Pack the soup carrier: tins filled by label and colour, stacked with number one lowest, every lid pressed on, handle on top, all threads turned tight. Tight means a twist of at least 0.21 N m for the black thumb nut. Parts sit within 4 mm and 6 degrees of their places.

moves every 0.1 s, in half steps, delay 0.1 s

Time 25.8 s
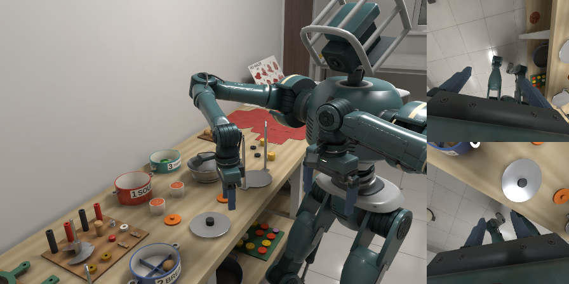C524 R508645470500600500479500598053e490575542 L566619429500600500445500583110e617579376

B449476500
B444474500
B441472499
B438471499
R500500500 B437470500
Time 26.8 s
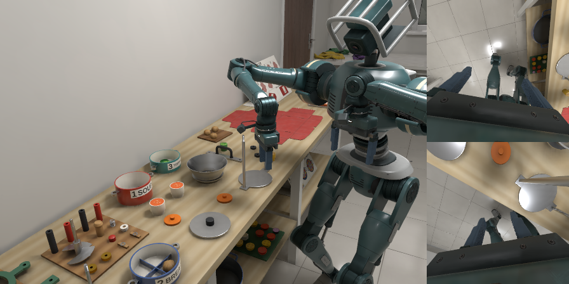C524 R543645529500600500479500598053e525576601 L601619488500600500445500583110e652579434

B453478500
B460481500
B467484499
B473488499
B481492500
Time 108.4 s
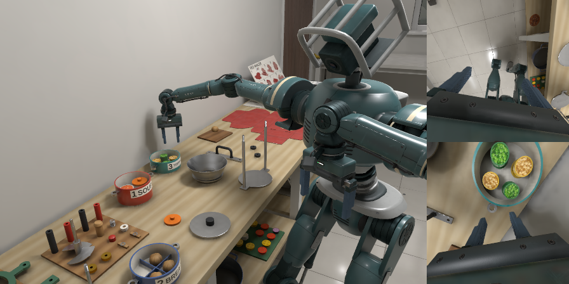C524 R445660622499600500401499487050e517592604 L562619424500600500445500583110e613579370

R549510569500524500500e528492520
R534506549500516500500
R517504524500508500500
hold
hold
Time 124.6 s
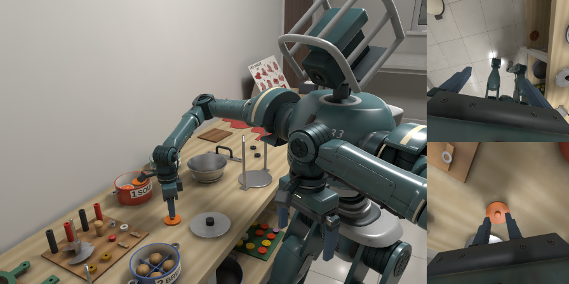C524 R457673498500600499478501598032e489601564 L544619393500600500445500584110e594579339

R500524500
R500514500
hold
R500500500
R500500500500500500477
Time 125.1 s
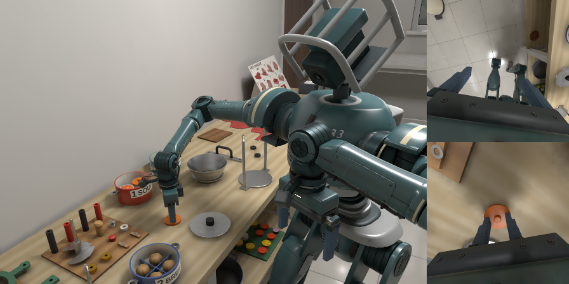C524 R457678498500600500477500597032e488603563 L544619393500600500445500584110e594579339

hold
hold
hold
hold
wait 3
R500476500
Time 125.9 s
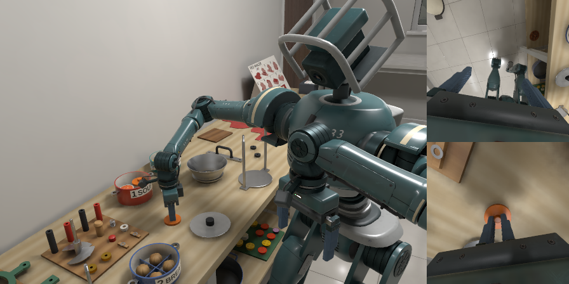C524 R457678498500600500477500597014e488603563 L544619393500600500445500584110e594579339

R496450502
R481430513
R464422531
R440432546
R425450557
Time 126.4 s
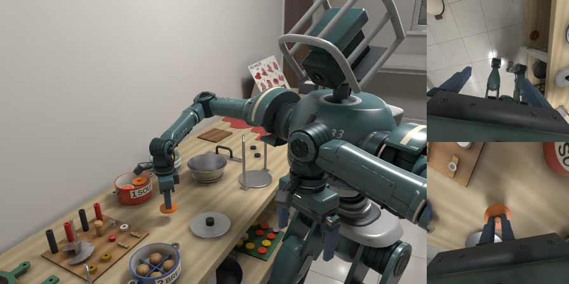C524 R453664501499600500477500597014e490599566 L544619393500600500445500584110e594579339

R416464563
R411472567500500500500
R411480567
R411488567
R411496567e474504474
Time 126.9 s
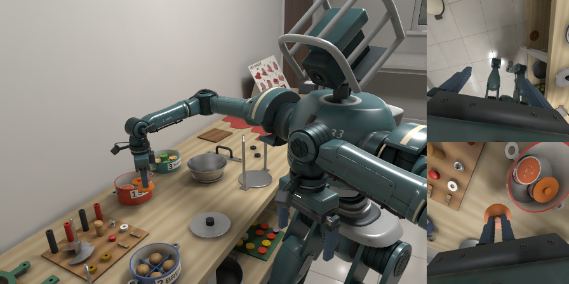C524 R431654518500600499477501597014e490597565 L544619393500600500445500584110e594579339

R415504565
R430506551
R453508535
R476506517
hold
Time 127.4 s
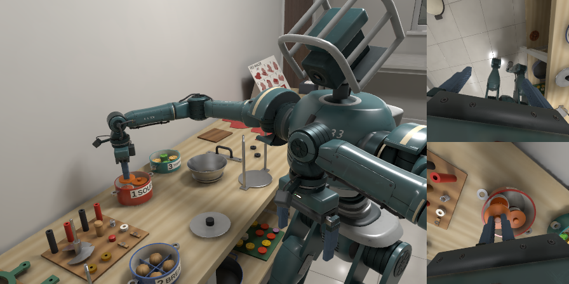C524 R412655532500600499477501597014e483599558 L544619393500600500445500584110e594579339

hold
R500500500
R500502500502502501500
R501508498509502509500
R502516494513500516500
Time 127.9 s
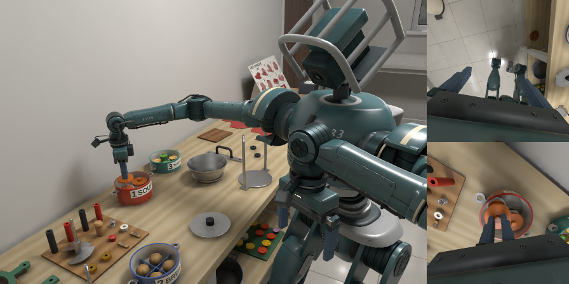C524 R411655533500600499478500597014e483600557 L544619393500600500445500584110e594579339

R503520492511500515500
R505522493507500510500
R502522497
R500522500502500501500
R500520500
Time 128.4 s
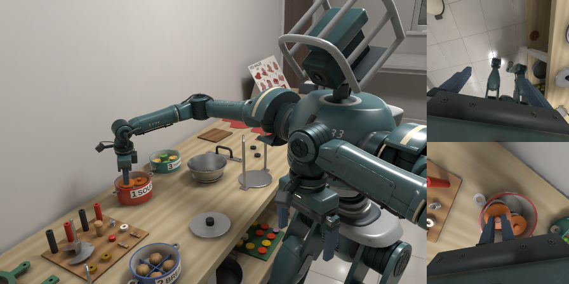C524 R412661532489599508479490597014e485600560 L544619393500600500445500584110e594579339

R500520500
R497512500
R495504504
R494500505
R495500504498500499500
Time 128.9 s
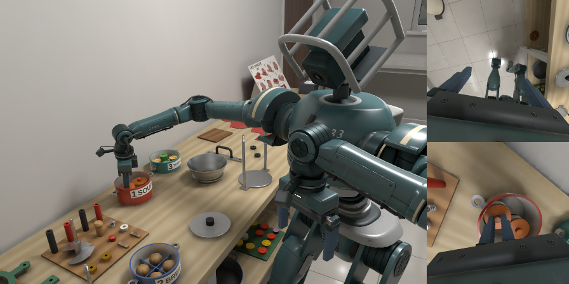C524 R411664532489599509479489597014e484601559 L544619393500600500445500584110e594579339

R498502503495500494500
R498502503491500489500
R499504502489500488500
R499504502491500489500
R500506500495500494500
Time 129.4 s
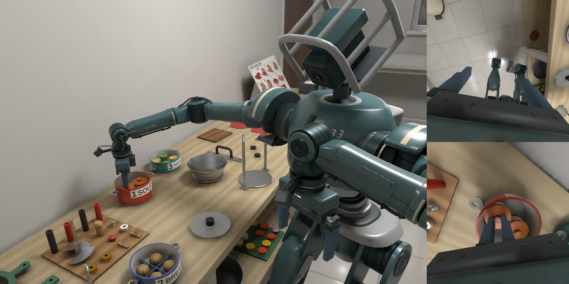C524 R410665533497600501478498598014e482602557 L544619393500600500445500584110e594579339

R500510500
R500512500
R500516500
R500520500501500498500
R500522500
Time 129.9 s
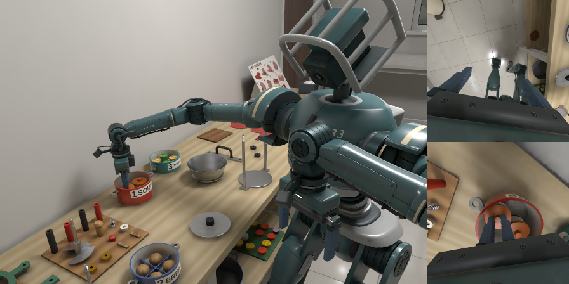C524 R410665533499600500478500598014e482603556 L544619392500600500445500584110e594579339

R500522500
hold
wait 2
R502508501
R502500501501500498511
R502498501
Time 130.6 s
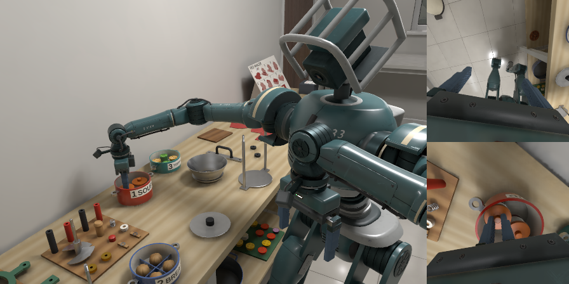C524 R410666532499600500478500598014e482603556 L544619392500600500445500584110e594579339

R500496500
hold
R500496500
R500478500
R499456502499498502500
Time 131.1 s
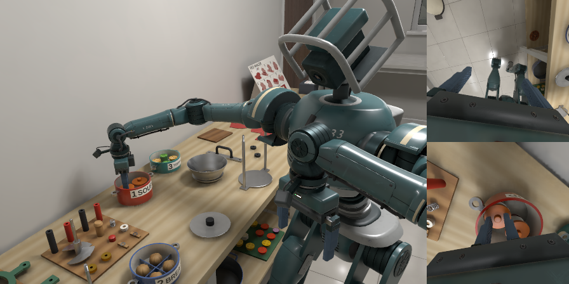C524 R410665533500600500478500598025e482603556 L544619393500600500445500584110e594579339

R494446513499488502500
R489450526500474500500
R482472539501458498500
R479492547501446498500
R478504548498444499500
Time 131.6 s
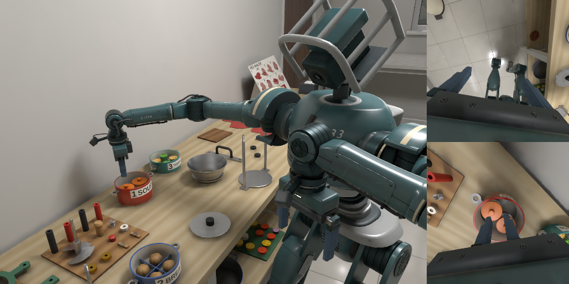C524 R408654539499600500456500590025e481600556 L544619393500600500445500584110e594579339

R478506548500446500500
R482506539500456500500
R489504526500468500500
R495500514500484500500
R498500503
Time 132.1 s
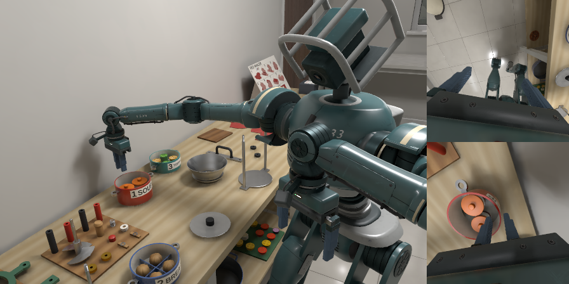C524 R403655549500600498425501566025e479600552 L544619393500600500445500584110e594579339

hold
hold
R500520500502500501500
R500540500
R497550500
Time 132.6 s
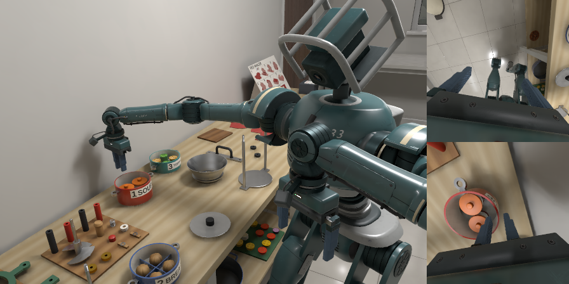C524 R403656549499600499424500565025e479601552 L544619393500600500445500584110e594579339

R497546500
R500538500
R500528500
R500516500
hold
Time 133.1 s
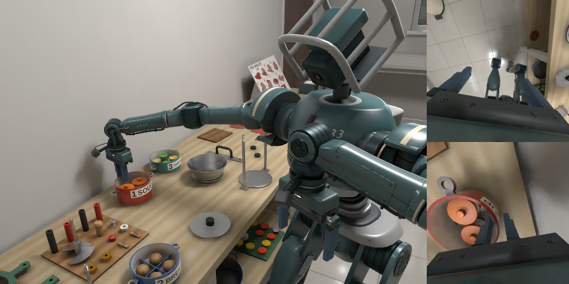C524 R403668549499600499424500565025e478605550 L544619393500600500445500584110e594579339

R500500500
R500500500500500500475
hold
hold
hold
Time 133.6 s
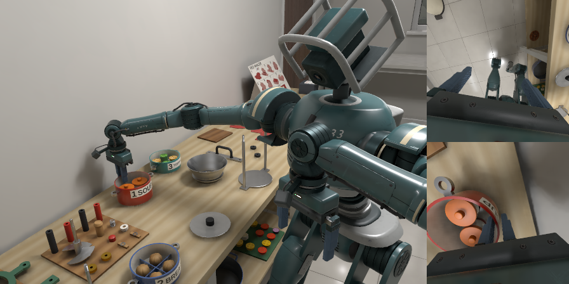C524 R403668549499600499424500565012e478605550 L544619393500600500445500584110e594579339

hold
hold
hold
hold
R500474500
R504446498
